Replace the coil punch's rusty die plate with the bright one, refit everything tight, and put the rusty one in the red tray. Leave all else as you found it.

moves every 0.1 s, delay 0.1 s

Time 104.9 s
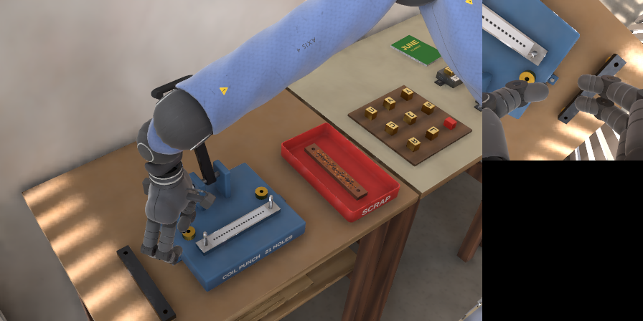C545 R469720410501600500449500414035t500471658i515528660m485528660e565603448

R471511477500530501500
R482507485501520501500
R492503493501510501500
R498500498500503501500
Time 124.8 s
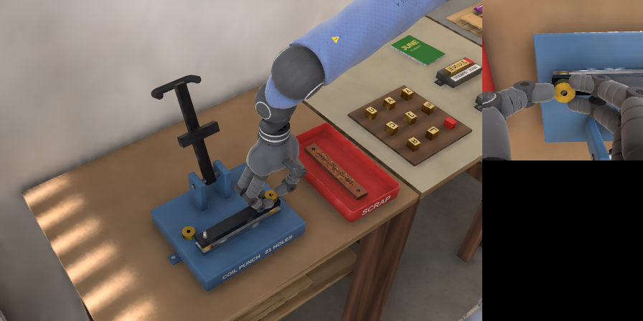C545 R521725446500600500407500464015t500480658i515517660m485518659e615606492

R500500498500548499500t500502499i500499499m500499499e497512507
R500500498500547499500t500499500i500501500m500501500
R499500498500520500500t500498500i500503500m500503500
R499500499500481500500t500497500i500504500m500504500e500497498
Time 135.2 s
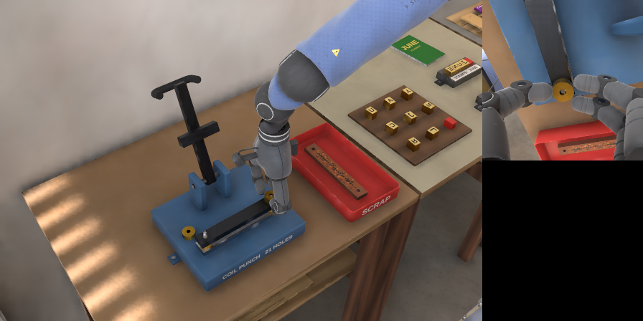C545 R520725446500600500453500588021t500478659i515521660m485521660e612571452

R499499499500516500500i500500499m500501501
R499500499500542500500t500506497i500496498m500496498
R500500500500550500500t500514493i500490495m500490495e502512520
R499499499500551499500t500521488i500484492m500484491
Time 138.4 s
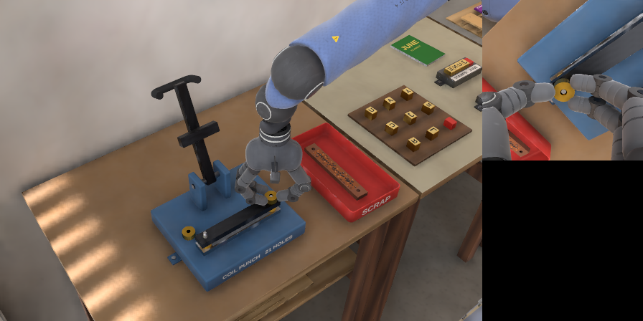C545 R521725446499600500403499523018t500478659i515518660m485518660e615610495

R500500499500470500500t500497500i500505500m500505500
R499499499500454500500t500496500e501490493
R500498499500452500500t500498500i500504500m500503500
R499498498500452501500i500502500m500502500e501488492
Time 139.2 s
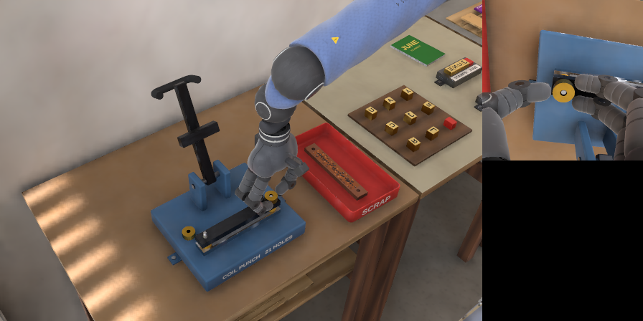C545 R520725446500600500438499422028t500474659i515524660m485524660e615602489

R499498499501451501500e500488490
R499499499500451501500
R500499499500451500500e500489490
R500499499500450500500
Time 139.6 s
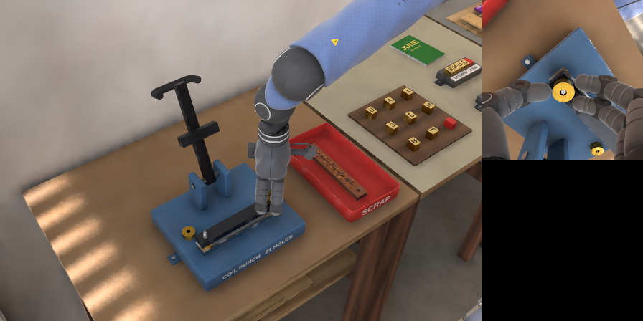C545 R520725446500600500506500400028t500474659i515524660m485525660e615596484

R499498498500450501500e500488489
R499498498500450501500
R500499499500450501500e499488489
R500499499500450500500
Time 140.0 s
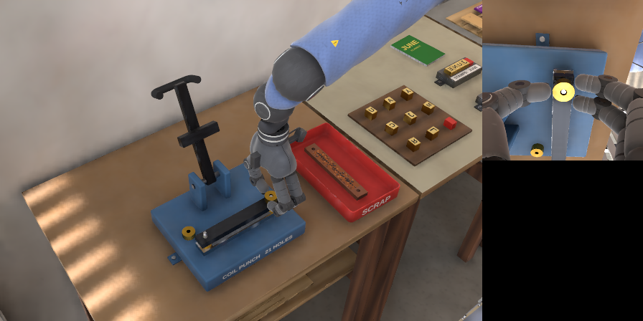C545 R520725446500600500572500431028t500474659i515524660m485525660e615591479

R500498499500450500500
R499498498500450501500e500489487
R499499498500450501500
R500499498500450501500
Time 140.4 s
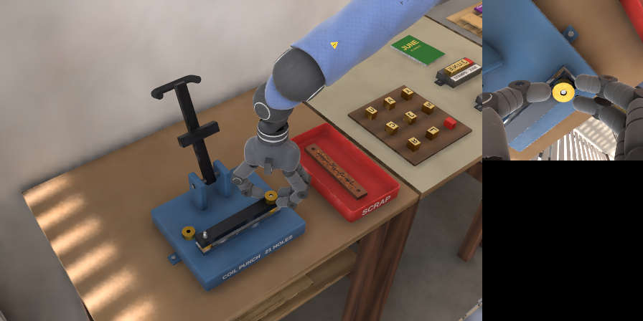C545 R520725446500600500600500498028t500474659i515524660m485525660e615585473

R500499499500450501500e499489487
R500498499500450500500
R500498498500450500500
R500499498500450501500e498489485
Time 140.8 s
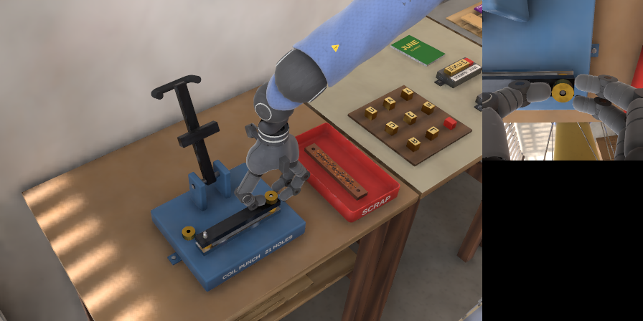C545 R520725446500600500574500567028t500474659i515524660m485525660e614580467

R500499499500451501500
R500498499500450501500
R500499499500450500500e497490484
R501499499500450500500t500504500i500497500m500497500
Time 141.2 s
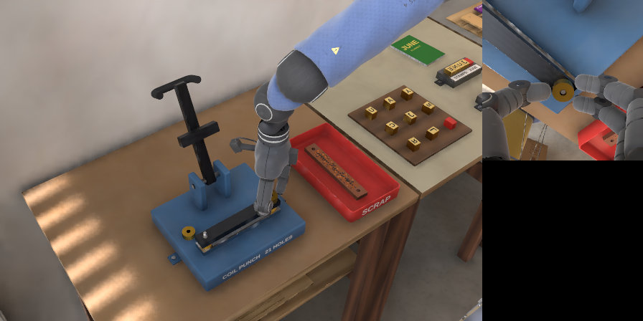C545 R520725446500600500509500600028t500474659i515524660m485525660e613575459

R500498498500450500500t500505500i500495500m500495500
R500498499500450501500t500505500e496490482
R500499499500461501500t500499500i500495500m500495500
R500499499500481500500t500499499i500500499m500501500
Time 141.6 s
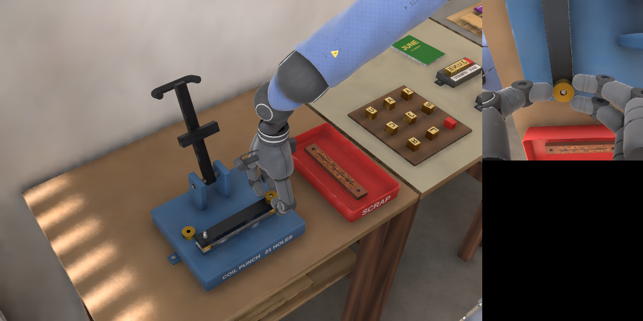C545 R520725446500600500441500581020t500477659i515520660m485520660e612570451

Rt500504497i500497498m500497498
R500499500500500500500t500513494i500491496m500491496
Rt500516492i500488495m500487494
Rt500516491i500488494
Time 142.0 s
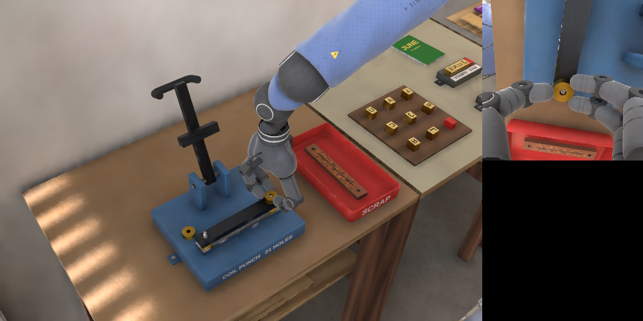C545 R520725446500600500433500574016t500479658i515517659m485517659e612570451

R500499499500512500500t500518489i500486492m500486492
R500499499500531500500t500517490m500486493
R499499499500545500500t500518490i500485493m500485493e502511518
R499499499500550499500t500517491i500486493m500486493
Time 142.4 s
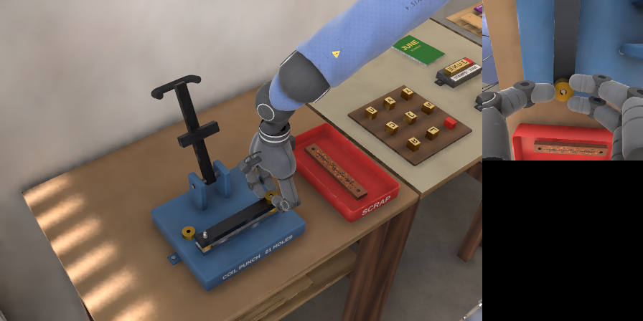C545 R520725446500600500458500591015t500480658i515517659m485518659e613572455

R499499499500550499500t500516492i500487494m500487494
R499500499500550500500t500515492m500488494e502513521
R499500499500550500500t500513493i500489495m500489495
R499500499499551500500t500512494i500490495m500490495e501514519
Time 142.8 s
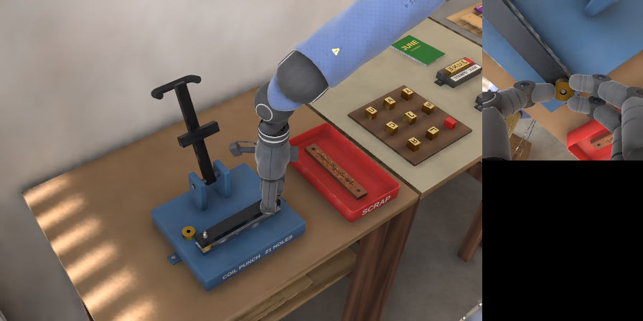C545 R520725446500600501531499595015t500480658i515517660m485517660e614577463

R500500499499550500500t500511494
R500500499500550500500i500491496m500491496
R500500499500550499500t500510495e500515518
R499500499499550499500m500492496
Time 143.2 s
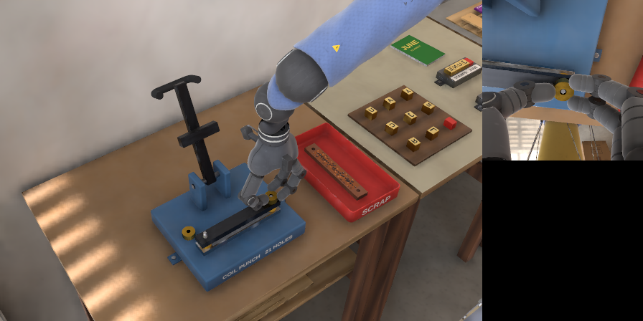C545 R520725446500600501587500549015t500480658i515517660m485517660e614583470

R500500499500550500500i500492496e501515517
R500500499500550500500
R500501499500551500500e501514516
R500501499500550500500t500509496
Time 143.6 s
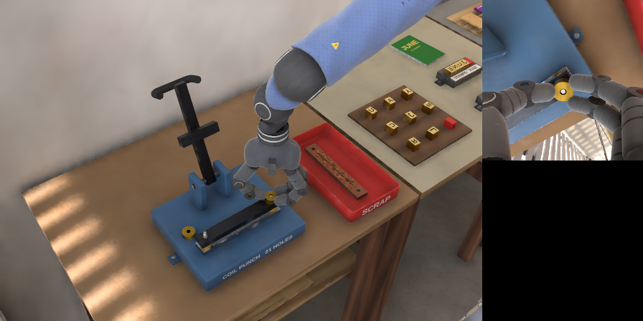C545 R520725446500600500597500476015t500480658i515517660m485518660e615588477

R500501499500550500500e500514514
R500500499500550500500
R500500499500550500500
R500501499500550499500e499515513
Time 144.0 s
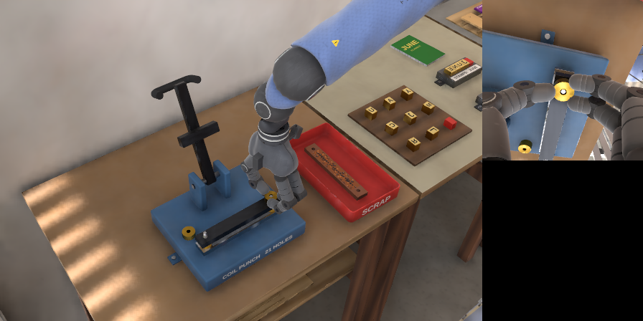C545 R520725446500600500555500417015t500479658i515517660m485517660e616594483

R500501499500551499500
R500501499501550499500t500510495i500491495e499514512
R500501499501549500500
R500501499501549500500e499513510
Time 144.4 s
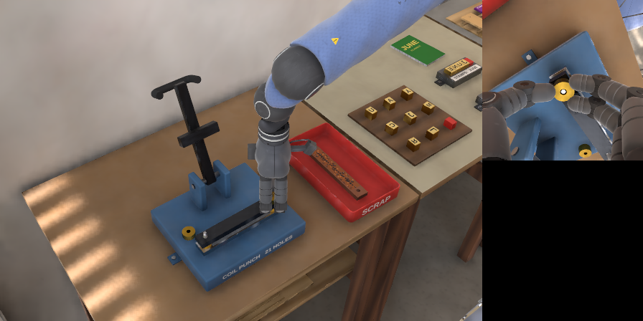C545 R520725446500600500484500401015t500480658i515517660m485518660e615599487

R500501499500548499500
R500501499500548499500t500511495i500490495m500490495e498513509
R500501499500548499500
R500501498501548499500t500512494i500489494m500489495e498513509
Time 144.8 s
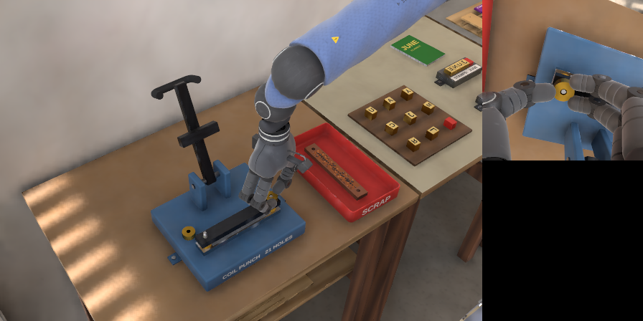C545 R520725446500600500423500437015t500480658i515517659m485518659e615604491

R500501499501548499500
R500501499500548499500t500506497i500494497m500494497e498512508
R500501499500548499500t500501500i500499500m500499500
R500501499500544499500t500499500i500501500m500501500
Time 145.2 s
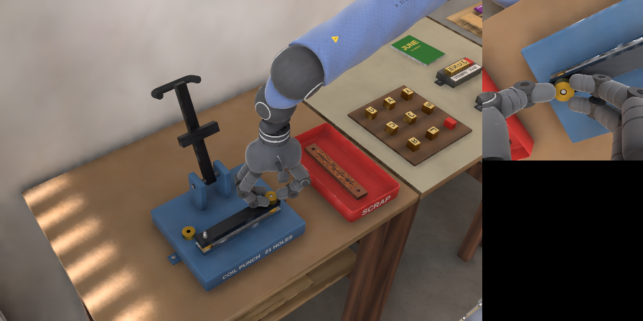C545 R521725446500600500400500503016t500480658i515517659m485518659e615609494

R500501499500513500500t500497500i500503500m500503500e499504502
R500501499500475500500t500496500i500504500m500504500
R500499499500455500500t500496500i500506500m500505500
R499498499500452500500t500496500m500504500e501490493
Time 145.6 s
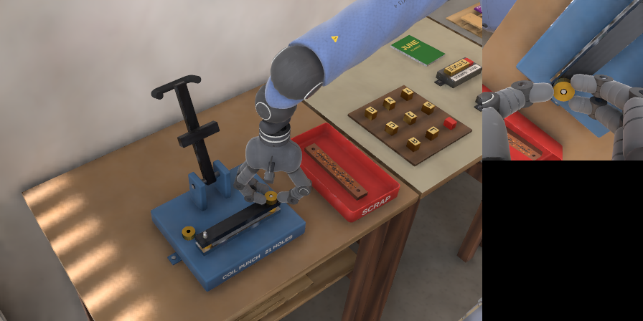C545 R521725446500600500400500504022t500476658i515520660m485521659e615609494

R499498499500452501500t500499500
R500499499500452501500e501489493
R500499499500452501500
R499499499500452500500e500489492
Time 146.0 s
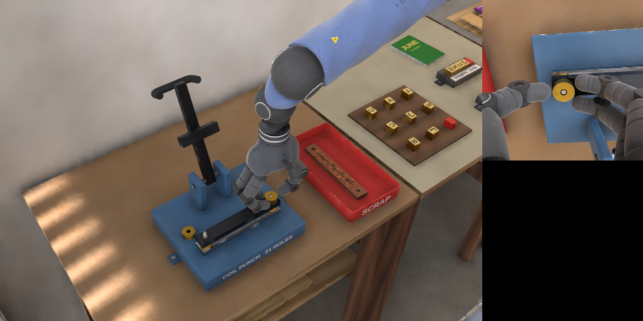C545 R520725446500600500422500437028t500474658i515524660m485524659e615603490

R499499499500452500500
R499498499501451500500e500489491
R500499498500451501500e500489491
R500499498500451501500
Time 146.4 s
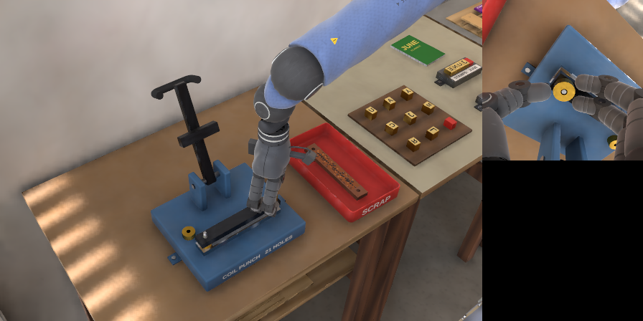C545 R520725446500600500484500401027t500474658i515524660m485524659e615598486

R499499499500450501500e500489490
R499499499500450500500
R499498499500450500500
R500499498500450501500e500488489
